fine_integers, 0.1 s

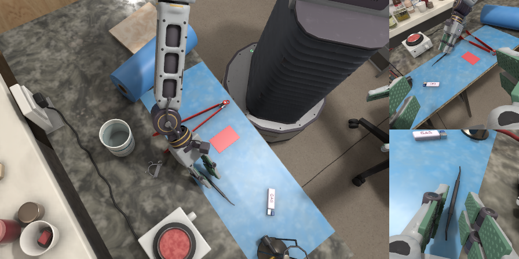R 701 -331 40, 43 63 -65, 83 -56 -1, 27. L 548 6 287, 23 -83 -50, -95 -30 6, 112. Camera 859 -396 847, -34 0 -94, -19 98 7
70054,-33077,3964,-22446,-11780,-10342,2723,54842,595,28734,18659,-13160,10120,11200

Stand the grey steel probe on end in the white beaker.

70235,-32957,3661,-22448,-11787,-10356,2722,54857,582,28716,18650,-13158,10133,11200
